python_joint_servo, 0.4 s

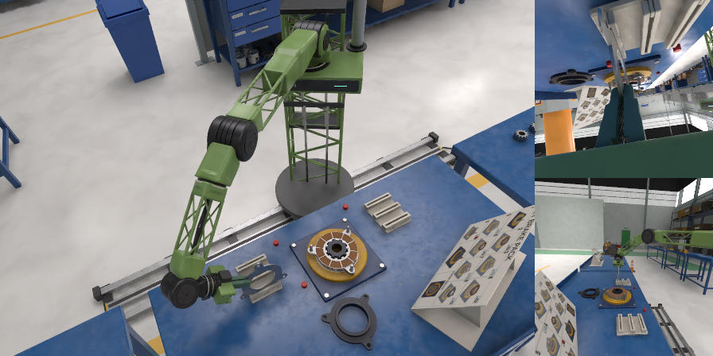R joints 13 83 40 33 102 31, 1016 -91 111, -48 67 -57, -80 -60 -4, 4. Torso joints 894. Base. Camera 1537 178 1212, -65 -20 -74, -18 98 -10
arm.servo_j([0.232, 1.448, 0.703, 0.584, 1.777, 0.549])
arm.gripper.move(0.004)
torso.move(0.894)
base.move(0.000, 0.000, 0.000)

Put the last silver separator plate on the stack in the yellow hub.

arm.servo_j([0.239, 1.345, 0.871, 0.613, 1.655, 0.485])
arm.gripper.move(0.000)
